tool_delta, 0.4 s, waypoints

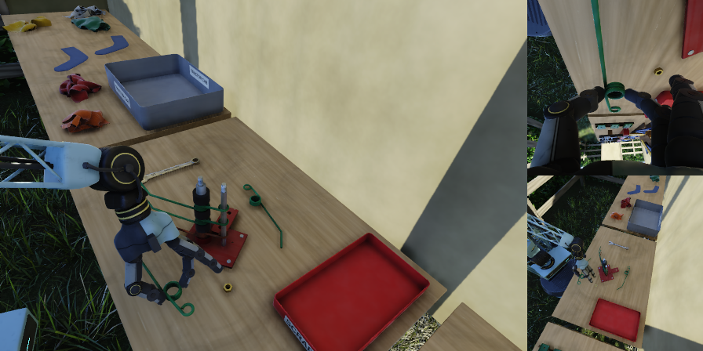R -144 618 356, 35 89 -29, 76 -9 64, 31, tips 0 -29 175, 30 98 176, 0 26 177, -30 98 175. Base. Camera 716, 6 64 77, 100 -9 0

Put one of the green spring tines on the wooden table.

R526488562503501505486t500523492i500500500m500466485r500500500 B500500500
